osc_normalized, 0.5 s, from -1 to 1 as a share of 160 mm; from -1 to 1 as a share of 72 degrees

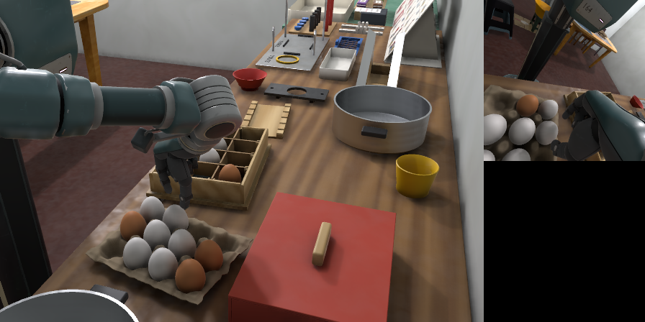R 424 -105 91, 1 1 -100, -82 58 0, 25, tips 15 19 124, 15 75 126, 7 43 74, -10 40 65, -21 39 59. Base. Camera 751 -739 566, -27 82 -50, 95 31 0

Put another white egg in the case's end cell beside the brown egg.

[-0.006, -0.013, -0.022, 0.000, 0.000, 0.000, 0.47, 0.000, 0.000, 0.000, 0.000, 0.000, 0.000, 0.000, 0.000, 0.000, 0.000, 0.000, 0.000, 0.000, 0.000, 0.000, 0.000, 0.000, 0.000]
